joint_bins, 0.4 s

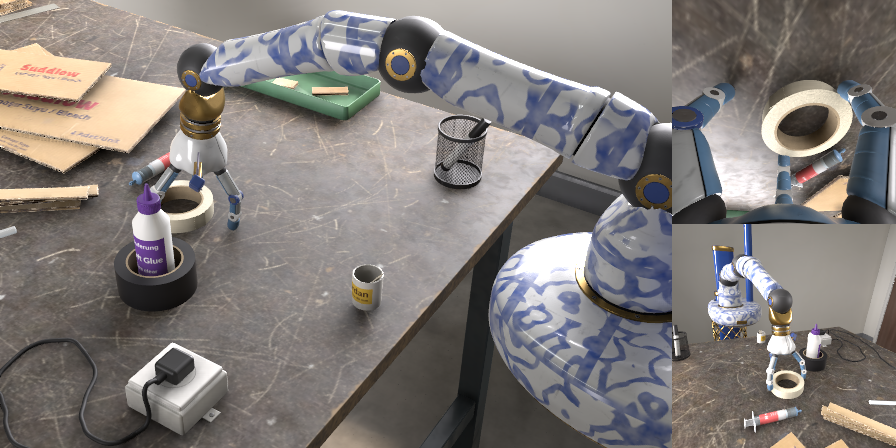R joints -4 72 8 41 -9 60 3, 733 81 23, 14 1 -99, 98 13 14, 125, tips 0 -68 146, 63 36 147, -62 36 147. Torso joints 531. Camera -119 1014 904, 43 -68 -59, -84 -54 1

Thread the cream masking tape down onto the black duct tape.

128 126 128 133 128 122 128 89 128 148 128 101 113 127 155 113 126 128
